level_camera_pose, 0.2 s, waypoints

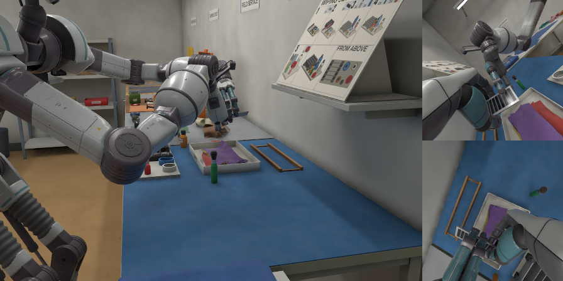R 27 274 1432, 5 44 90, 19 88 -44, 10, tips 22 42 153, 30 73 155, 6 72 155. L 70 273 1461, 21 88 -43, -5 45 89, 48, tips 22 -23 153, 29 -91 155, 6 -92 154. Base. Camera 455, 0 25 97, 100 2 0
R507568608505544590519588456010t500500500i500500500m500500500 L517568615521588457495545589048t500500500i500500500m500500500 B500500500

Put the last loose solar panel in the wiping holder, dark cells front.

R507568608505544590519588456001t500504500i500494500m500494500 L517568615521588457495545589033t500495500i500504499m500501500
